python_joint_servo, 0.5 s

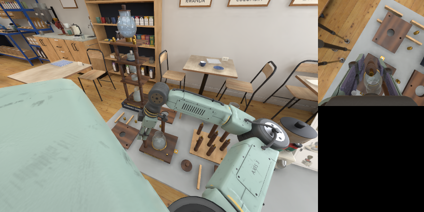R joints 8 90 -74 130 108 -83 -22, 356 344 161, -28 20 -94, 57 82 0, 35. Torso joints 618. Base. Head 48 42. Camera 212 62 614, 50 55 -67, 74 -67 0
arm.servo_j([0.144, 1.579, -1.284, 2.269, 1.892, -1.453, -0.379])
arm.gripper.move(0.035)
torso.move(0.618)
base.move(0.000, 0.000, 0.000)
head.move(0.833, 0.730)

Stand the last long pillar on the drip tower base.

arm.servo_j([0.291, 1.544, -1.262, 2.262, 1.926, -1.517, -0.511])
arm.gripper.move(0.045)
torso.move(0.621)
head.move(0.830, 0.730)
